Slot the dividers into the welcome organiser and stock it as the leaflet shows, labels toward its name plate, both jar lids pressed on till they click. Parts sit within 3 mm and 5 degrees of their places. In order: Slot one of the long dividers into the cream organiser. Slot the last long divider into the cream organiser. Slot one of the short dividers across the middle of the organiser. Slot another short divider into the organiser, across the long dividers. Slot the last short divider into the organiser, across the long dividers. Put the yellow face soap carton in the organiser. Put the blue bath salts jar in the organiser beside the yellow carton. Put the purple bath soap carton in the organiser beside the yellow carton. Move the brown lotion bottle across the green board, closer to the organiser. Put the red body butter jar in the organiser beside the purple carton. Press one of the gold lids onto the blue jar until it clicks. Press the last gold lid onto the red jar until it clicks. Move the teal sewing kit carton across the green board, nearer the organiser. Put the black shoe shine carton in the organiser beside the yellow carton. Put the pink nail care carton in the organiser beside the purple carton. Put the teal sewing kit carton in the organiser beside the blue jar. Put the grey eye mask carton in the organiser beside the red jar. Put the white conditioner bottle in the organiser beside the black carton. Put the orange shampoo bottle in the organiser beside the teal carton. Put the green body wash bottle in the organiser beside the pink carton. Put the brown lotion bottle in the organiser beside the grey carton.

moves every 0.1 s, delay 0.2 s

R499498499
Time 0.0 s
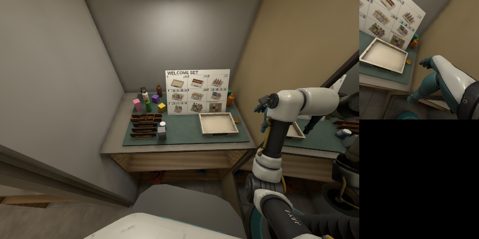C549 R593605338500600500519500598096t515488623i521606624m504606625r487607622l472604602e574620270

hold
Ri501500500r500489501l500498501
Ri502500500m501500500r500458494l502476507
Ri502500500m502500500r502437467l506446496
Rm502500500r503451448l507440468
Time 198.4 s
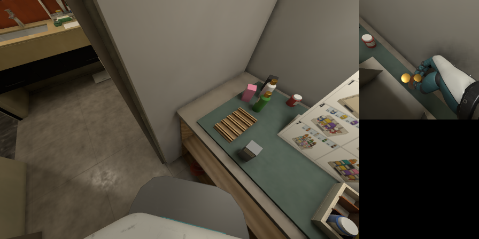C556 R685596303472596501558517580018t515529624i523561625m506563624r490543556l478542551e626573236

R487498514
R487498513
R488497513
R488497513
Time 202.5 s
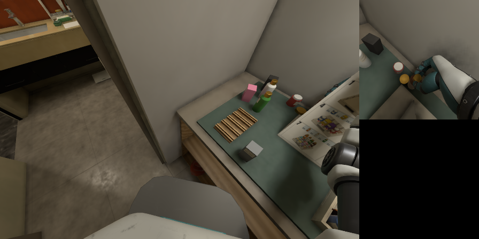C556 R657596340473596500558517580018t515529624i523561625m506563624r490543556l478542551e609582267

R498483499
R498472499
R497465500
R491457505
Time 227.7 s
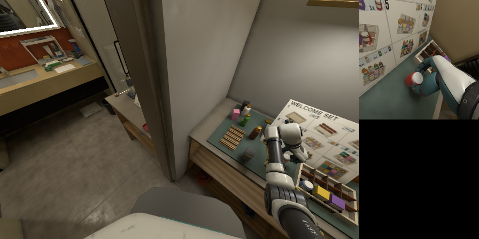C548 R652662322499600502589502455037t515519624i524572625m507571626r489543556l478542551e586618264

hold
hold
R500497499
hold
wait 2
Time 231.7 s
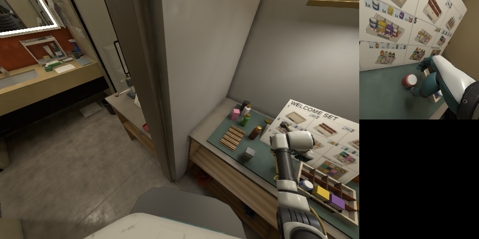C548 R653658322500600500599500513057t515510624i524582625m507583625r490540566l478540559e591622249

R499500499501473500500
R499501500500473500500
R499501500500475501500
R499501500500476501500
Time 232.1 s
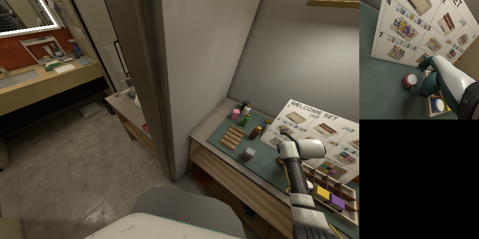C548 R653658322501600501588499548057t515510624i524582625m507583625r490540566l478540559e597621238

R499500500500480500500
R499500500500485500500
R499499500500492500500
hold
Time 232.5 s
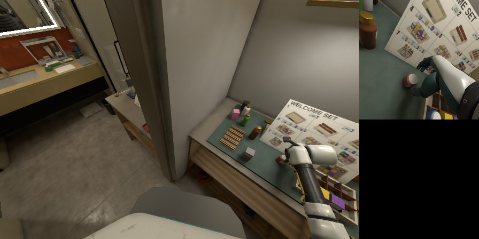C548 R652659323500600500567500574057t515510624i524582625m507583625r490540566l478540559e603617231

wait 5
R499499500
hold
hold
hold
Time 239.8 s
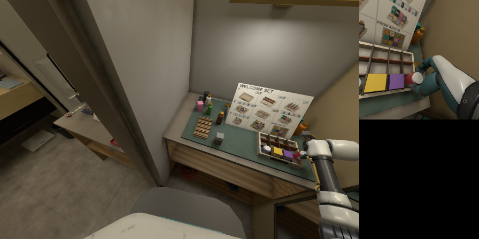C548 R670653323498600500578501562037t516519624i524571625m506571625r490543556l478542551e608611239

R499511498501500499500
R499515498
R499515499
R498515500
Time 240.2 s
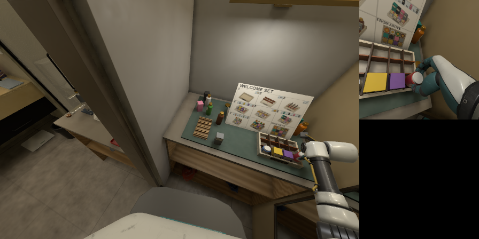C548 R670658323499600501578500563037t516519624i524571625m506571625r490543556l478542551e607612239

R498512500
R499509499
R499504499
R499501499
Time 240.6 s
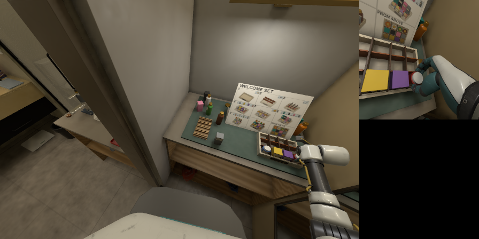C548 R670663323499600501578500562037t516519624i524571625m506571625r490543556l478542551e605614240

hold
hold
Rt500505499i500497499m500497499
Rt501500500i500499500m500499500
Rt500498500i500502500m500502500
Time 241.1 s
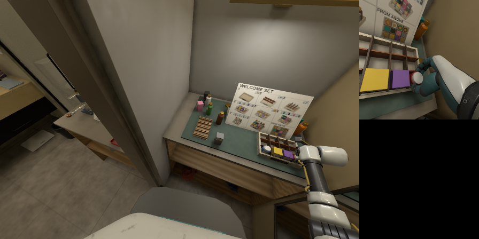C548 R670664323499600501578500563037t516519624i524571625m506571625r490543556l478542551e604614241

Rt500496500i500505500m500505500
Rt499492500i500511500m500511500r500499502l500499501
Ri500509500m500509500r500496503l501497503
Rt500497500i500505500m500505500r500499505l501498505
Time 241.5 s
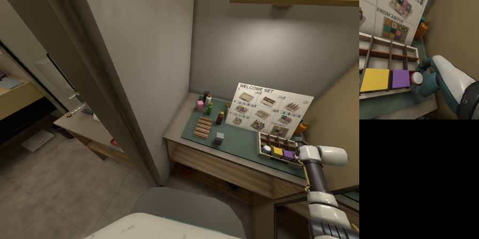C548 R670664323499600501578500562048t515514624i524577625m507577625r490543556l478541551e604614241

Rr500499504
Rt500501500r500501505l500500502
Rl500501503
Rr500500503
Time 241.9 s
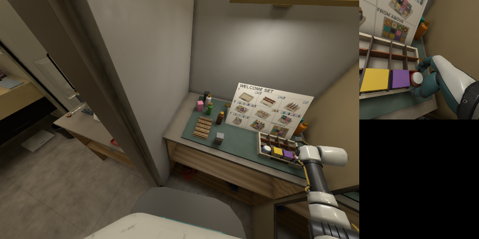C548 R670664323499600501578500562056t515511624i524582625m507582625r490541561l479539556e604614241

Rl500500502
R499494500r500499502l500500501
R498485500l500500501
R496472500l501500501
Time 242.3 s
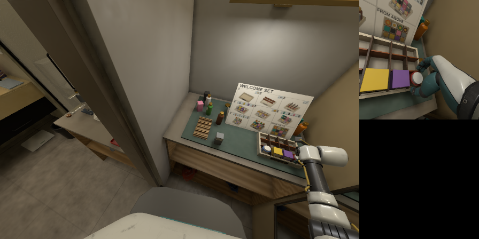C548 R670664323499600501578500562056t515511624i524582625m507582625r490541565l478540558e604614240

R493460499500501500500
R484454498500504500500
R471453497500508499500
R461455494500511499500
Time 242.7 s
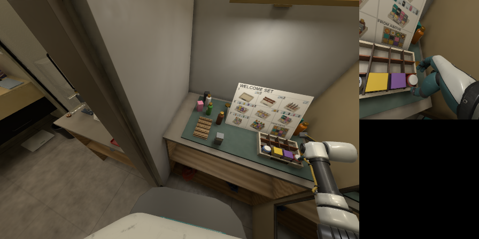C548 R669653323500600501579500562056t515511624i524582625m507582625r490540566l479540559e607612238

R459456490500514499500
R465462488500514499500
R474469489500513500500
R484480492499509500500
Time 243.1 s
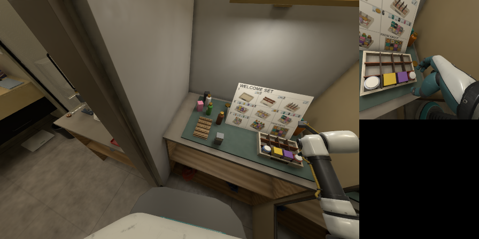C548 R655636320502600502587498548055t515511624i524582625m507582625r490540566l479540559e609611233

R492490496
R497497499
hold
hold
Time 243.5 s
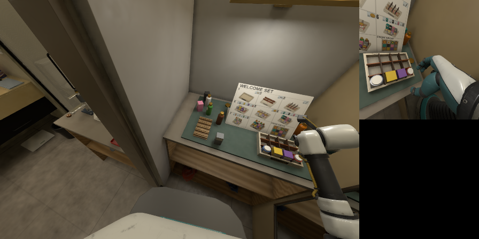C548 R650629317502600501592497539055t515511624i524582625m507582625r490540566l479540559e608612233

B501499502
B503498509
B505496520
B508494531
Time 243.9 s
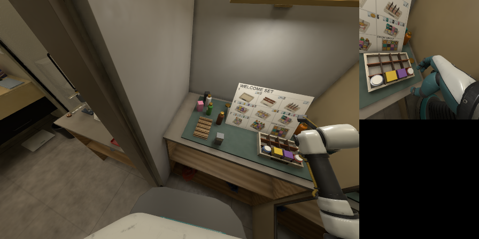C548 R650629317502600501592497539055t515511624i524582625m507582625r490540566l479540559e608612233

B512492542
B514491550
R499499503500500500500 B517490560
B519488566
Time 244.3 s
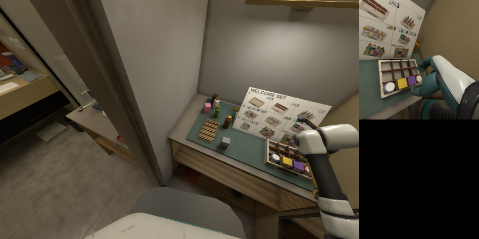C548 R650629317502600501592497539055t515511624i524582625m507582625r490540566l479540559e608612231

R498498501 B520487572
B521487575
B522486579
B523486581
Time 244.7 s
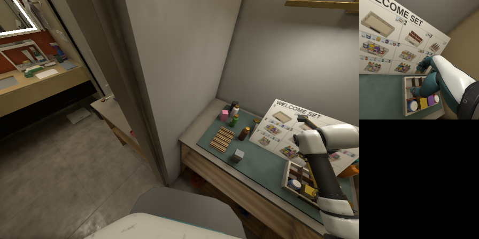C548 R650629317502600501592498539055t515511624i524582625m507582625r490540566l479540559e608612233

B522486580
B522486578
B521487575
B520488570
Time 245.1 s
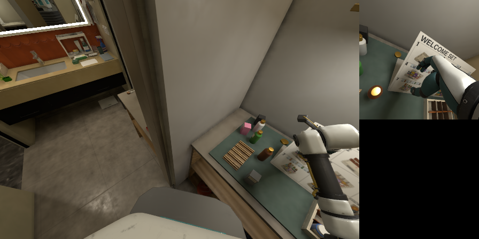C548 R649629317502600501592498539055t515511624i524582625m507582625r490540566l479540559e608612233

B518489565
B516490557
B514491548
B511492539
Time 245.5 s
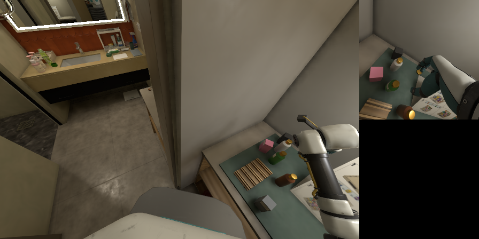C548 R649629317502600501592498539055t515511624i524582625m507582625r490540566l479540559e608612233

B508494529
B505497518
hold
hold
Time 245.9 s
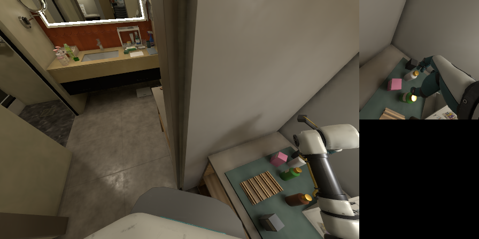C548 R649630317502600501592498539055t515511624i524582625m507582625r490540566l479540559e608612232

hold
hold
hold
hold
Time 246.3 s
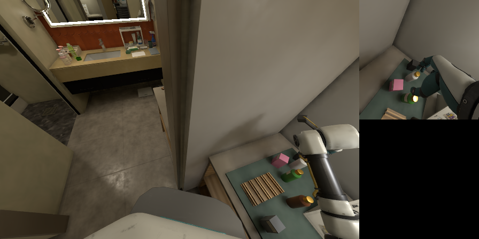C548 R650629317502600501592497539055t515511624i524582625m507582625r490540566l479540559e609612233

hold
hold
hold
R508507494499506500500t500499500i499501500m500501500
R518516488499513500500
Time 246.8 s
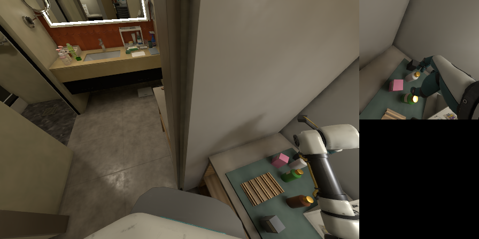C548 R650629317502600501592498539055t515511624i524582625m507582625r490540566l479540559e608612233

R528526481498520499500
R534530477498523499500
R537533474498525500500
R537532473499525500500
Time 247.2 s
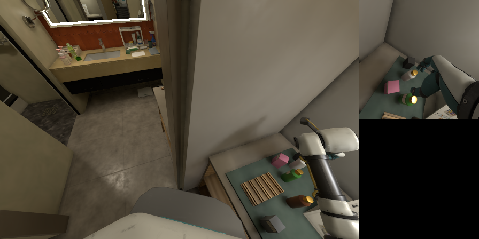C548 R658637312502600499598498521057t515511624i523583625m507583625r490540566l479540559e608612233

R537532471499525500500
R537531469499525500500
R537530468500524500500
R537529467501523499500
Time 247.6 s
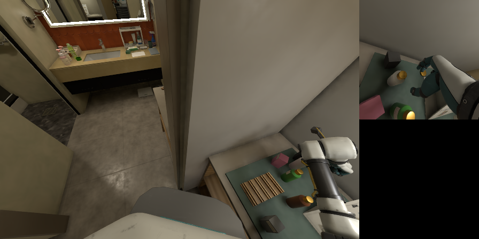C548 R673650301501600497599499487057t515511624i523583625m507583625r490540566l479540559e608612236

R537527466502522499500
R534523467502520499500
R527518471502516499500
R519513478501512499500
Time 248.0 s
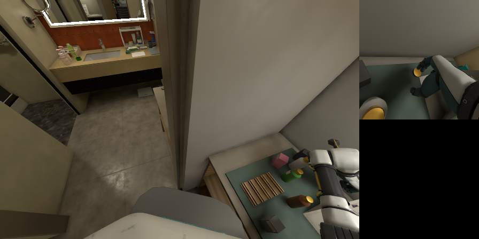C548 R686661289499600498592500460057t515511624i523583625m507583625r490540566l479540559e609610239

R510506488501506499500
hold
hold
hold
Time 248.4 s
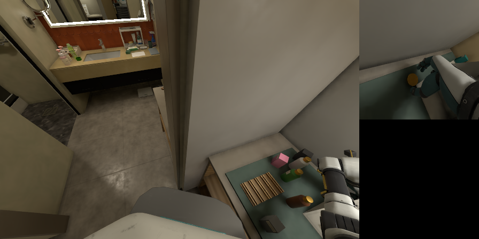C548 R695668281499600500583500445057t515511624i523583625m507583625r490540566l479540559e610607245

hold
hold
R497497500
hold
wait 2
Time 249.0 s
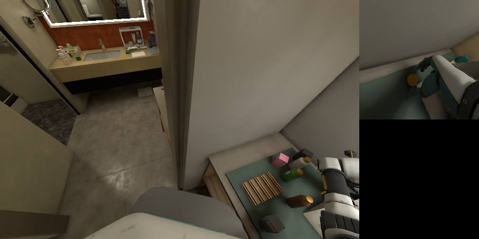C548 R695668281500600500584500445057t515511624i523583625m507583625r490540566l479540559e610607245

R499506499
R499514499
R498518500
R498514500
R498508499
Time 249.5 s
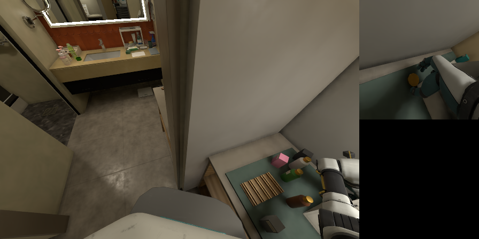C548 R696671281500600500584500445057t515511624i523583625m507583625r490540566l479540559e609608247

R498502499
hold
hold
hold
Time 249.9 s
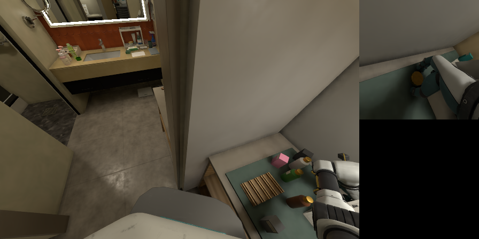C548 R696675281500600500584500445057t515511624i523583625m507583625r490540566l479540559e608608250

hold
hold
hold
R499497498
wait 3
Rt500505500i500495500m500495500
